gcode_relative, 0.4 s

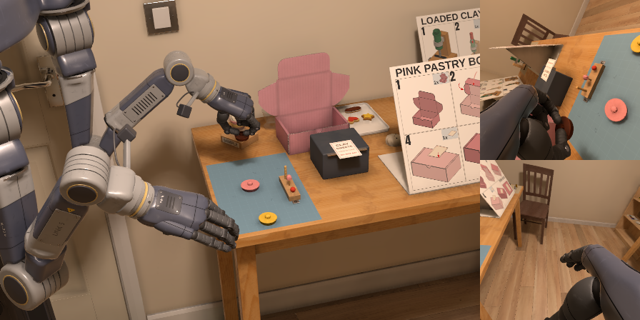R 410 -219 203, 12 43 -89, 99 -12 8, 96, tips 15 -12 123, 21 106 124, 4 106 125, -13 107 122, -28 104 102. L 445 269 121, 10 31 -95, -99 16 -5, 1, tips 17 -34 106, 18 -57 108, 7 -44 65, -10 -42 58, -22 -41 52. Base. Camera 585 -1047 828, -10 86 -51, 99 7 -7

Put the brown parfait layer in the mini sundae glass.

T2 G91 G1 X-13.7 Y87.9 Z24.3 A-0.1 B-0.2 C4.2 S0.0
